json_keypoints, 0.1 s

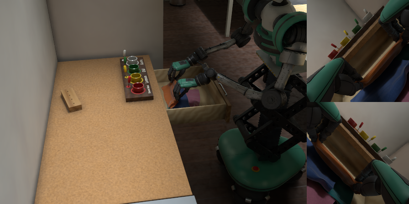R 533 -160 735, 41 0 -91, 89 24 40, 0, tips 14 40 125, 18 52 126, 3 49 125, -12 47 121, -28 49 109. L 536 12 741, 40 0 -92, -89 25 -39, 0, tips 13 -37 125, 21 -49 125, 4 -49 126, -12 -47 122, -28 -49 109. Base. Camera 847 1553 1763, -10 -82 -56, -99 13 -1
{"right": {"points": [484.0, -159.9, 844.6, 524.0, -161.9, 731.0, 541.7, -157.1, 738.9], "thumb": [13.8, 40.2, 125.1], "index": [18.4, 51.9, 125.9], "middle": [3.1, 49.3, 125.2], "ring": [-12.4, 46.6, 121.3], "little": [-27.6, 49.0, 109.3]}, "left": {"points": [488.2, 11.9, 851.5, 527.2, 14.6, 737.6, 544.9, 9.6, 745.3], "thumb": [13.4, -37.2, 125.2], "index": [21.1, -49.3, 125.2], "middle": [4.3, -49.4, 126.0], "ring": [-12.5, -47.3, 121.8], "little": [-27.8, -49.3, 109.2]}, "base": [0.0, 0.0, 0.000]}

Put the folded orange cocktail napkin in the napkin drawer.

{"right": {"points": [466.4, -160.8, 837.5, 508.5, -163.0, 724.6, 526.1, -158.1, 732.9], "thumb": [17.0, 64.6, 115.0], "index": [19.6, 35.7, 119.3], "middle": [4.3, 44.0, 122.3], "ring": [-12.4, 46.5, 121.3], "little": [-27.7, 49.7, 109.3]}, "left": {"points": [471.9, 12.0, 845.5, 512.6, 14.5, 732.2, 530.2, 9.6, 740.2], "thumb": [17.6, -62.5, 115.5], "index": [19.3, -36.5, 119.7], "middle": [4.8, -42.8, 122.6], "ring": [-12.5, -47.6, 121.8], "little": [-27.7, -50.1, 109.2]}, "base": [-0.1, 0.0, 0.000]}
